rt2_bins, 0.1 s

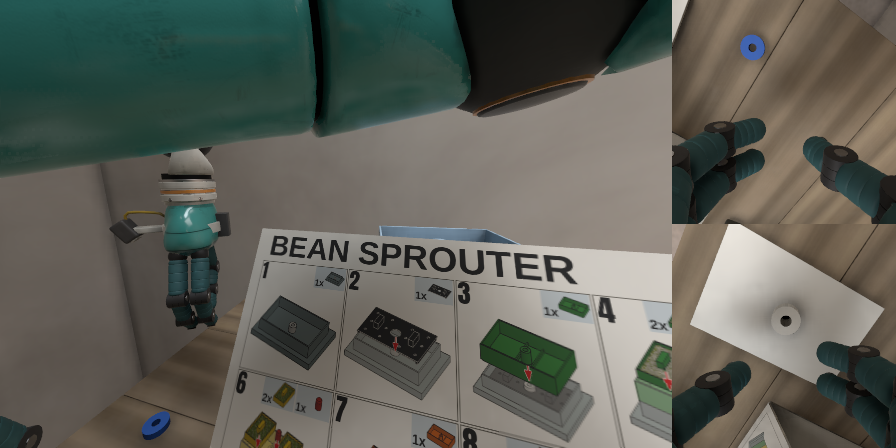R 253 213 99, 0 -1 -100, 93 37 0, 43, tips 0 -30 145, 12 29 146, -12 29 146. L 476 200 136, 0 -1 -100, 95 31 -1, 24, tips 0 21 145, 12 -20 147, -12 -20 147. Base. Camera 201 5 313, 98 5 -20, 5 -100 0

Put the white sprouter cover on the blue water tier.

0 127 132 123 128 128 128 169 128 128 128 128 128 128 128 128 128 128 128 128 128 128 128 206 128 128 128 128 128 128 128 128 128 128 128 128
